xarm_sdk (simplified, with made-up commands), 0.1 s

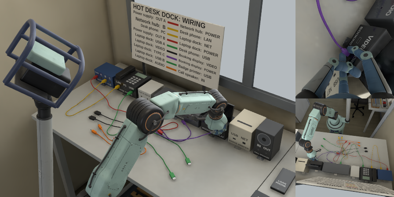R 641 -83 42, 33 14 -93, 94 2 33, 20, tips 0 29 102, 19 4 149, 0 -6 141. Base. Camera -501 -759 1179, 59 56 -58, 65 -76 -7
arm.set_servo_cartesian([641.2, -82.9, 42.4, 160.5, -7.3, 93.8])
arm.set_gripper_position(119)
arm.move_thumb(0.0, 28.5, 102.2)
arm.move_index(18.5, 3.6, 149.5)
arm.move_middle(-0.4, -6.5, 140.8)
base.move(0.0, 0.0, 0.0)

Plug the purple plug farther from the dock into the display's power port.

arm.set_servo_cartesian([643.8, -85.5, 42.4, 159.9, -6.9, 95.3])
arm.set_gripper_position(86)
arm.move_thumb(0.0, 28.4, 101.7)
arm.move_index(-11.3, 1.9, 135.7)
arm.move_middle(-9.4, 7.5, 147.8)
